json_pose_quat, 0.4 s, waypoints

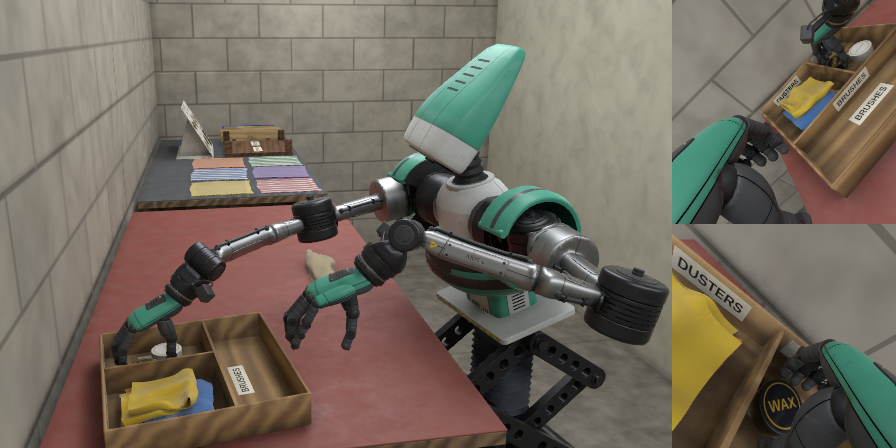R 775 -7 34, 10 0 -99, 99 2 10, 65, tips 15 7 124, 21 86 125, 4 86 125, -13 87 122, -28 89 109. L 521 267 165, 14 -4 -99, -93 34 -14, 65, tips 15 -6 125, 21 -87 126, 4 -87 126, -12 -88 122, -27 -88 110. Base. Camera 856 1188 641, -35 -89 -28, -93 36 0
{"right": {"position": [0.775, -0.007, 0.034], "rotation": [0.036, 0.700, 0.712, 0.038], "gripper": 0.065, "thumb": [0.015, 0.007, 0.124], "index": [0.021, 0.086, 0.125], "middle": [0.004, 0.086, 0.125], "ring": [-0.013, 0.087, 0.122], "little": [-0.028, 0.089, 0.109]}, "left": {"position": [0.521, 0.267, 0.165], "rotation": [0.045, -0.572, 0.817, -0.057], "gripper": 0.065, "thumb": [0.015, -0.006, 0.125], "index": [0.021, -0.087, 0.126], "middle": [0.004, -0.087, 0.126], "ring": [-0.012, -0.088, 0.122], "little": [-0.027, -0.088, 0.110]}, "base": [0.000, 0.000, 0.000]}

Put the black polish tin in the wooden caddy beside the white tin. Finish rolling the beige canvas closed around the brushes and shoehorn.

{"right": {"position": [0.774, -0.007, 0.063], "little": [-0.028, 0.089, 0.110]}, "left": {"gripper": 0.066, "index": [0.021, -0.086, 0.126], "middle": [0.004, -0.088, 0.126], "little": [-0.027, -0.089, 0.110]}}
